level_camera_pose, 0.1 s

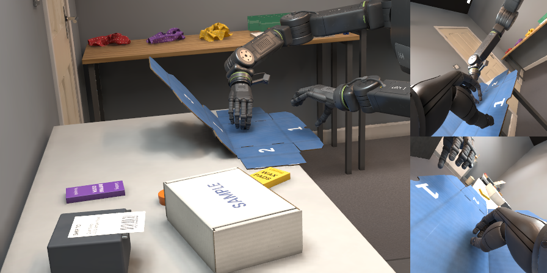R 80 452 1561, -8 97 -25, 3 -24 -97, 6, tips 13 30 104, 17 49 105, 3 49 105, -10 50 102, -23 51 92. L 242 410 1501, -44 77 46, 53 64 -55, 62, tips 12 -2 104, 18 -76 105, 3 -76 105, -11 -77 102, -23 -78 91. Base. Camera 1270, -2 29 96, 100 7 0
R520613640492597475503476403006t500500500i500500500m500500500r500500500l500500500 L561603625456577546553564445062t500500500i500500500m500500500r500500500l500500500 B500500500

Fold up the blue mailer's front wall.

R520616641492597476503476403007t500499500m500499500 L565613628453572551549569448062l500499500
